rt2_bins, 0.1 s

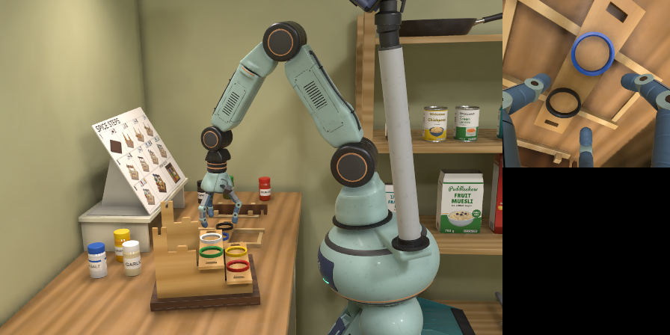R 348 -176 918, 4 -1 -100, 97 -24 4, 92, tips 0 -54 146, 47 27 147, -47 27 147. Base. Camera 428 1373 1445, -12 -97 -23, -99 13 -3

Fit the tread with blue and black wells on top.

0 128 128 125 128 128 128 90 128 128 128 128 128 128 128 128 128 128 128 128
